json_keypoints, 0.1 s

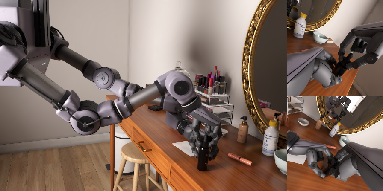R 679 -180 100, 1 0 -100, 99 13 1, 15, tips 15 33 124, 22 61 125, 5 64 125, -12 42 56, -28 40 51. L 682 -174 50, -15 -90 -41, -99 16 0, 28, tips 15 -25 124, 22 -68 125, 5 -67 126, -12 -43 56, -28 -40 51. Base. Camera 444 -980 447, 3 97 -24, 100 -3 4
{"right": {"points": [678.1, -180.4, 220.0, 661.7, -182.1, 99.9, 695.9, -177.7, 100.1], "thumb": [15.4, 32.9, 123.9], "index": [21.7, 61.2, 124.9], "middle": [5.0, 63.6, 124.9], "ring": [-11.7, 42.1, 56.3], "little": [-27.6, 39.6, 50.9]}, "left": {"points": [700.1, -66.4, 99.9, 658.7, -170.3, 50.4, 705.8, -178.1, 50.5], "thumb": [15.0, -24.7, 124.1], "index": [22.4, -68.2, 125.3], "middle": [5.0, -66.9, 125.8], "ring": [-11.7, -42.6, 55.8], "little": [-27.8, -40.3, 50.6]}, "base": [0.0, 0.0, 0.000]}

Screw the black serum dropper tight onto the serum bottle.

{"right": {"points": [678.1, -180.9, 219.6, 668.6, -181.9, 99.5, 688.7, -178.9, 99.6], "thumb": [17.5, 53.9, 116.9], "index": [20.8, 51.6, 121.8], "middle": [5.0, 52.1, 120.2], "ring": [-11.5, 41.7, 56.5], "little": [-27.3, 39.3, 51.7]}, "left": {"points": [699.7, -67.6, 99.7, 665.7, -172.8, 50.4, 698.0, -178.2, 50.5], "thumb": [17.1, -45.5, 118.2], "index": [21.4, -56.2, 122.1], "middle": [5.0, -57.7, 122.6], "ring": [-11.6, -42.6, 55.7], "little": [-27.6, -40.4, 50.5]}, "base": [0.1, 0.0, 0.000]}
